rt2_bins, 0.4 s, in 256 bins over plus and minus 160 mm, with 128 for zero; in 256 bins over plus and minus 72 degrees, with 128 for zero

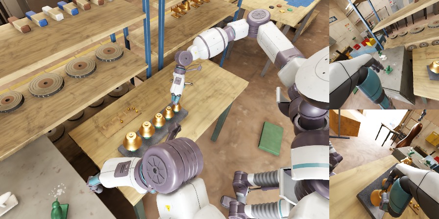R 622 -231 114, 0 0 -100, 2 100 0, 4, tips 23 40 133, 27 73 136, 9 56 79. L 593 398 438, 0 -1 -100, -97 -24 0, 119, tips 21 14 152, 30 -130 154, 6 -130 154. Base. Camera 445 544 992, 20 -61 -77, -94 -34 3

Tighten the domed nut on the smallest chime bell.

0 127 128 129 128 128 206 230 128 127 128 128 133 127 128 127 137 128 128 128 128 128 128 0 128 128 128 128 128 128 128 128 128 128 128 128
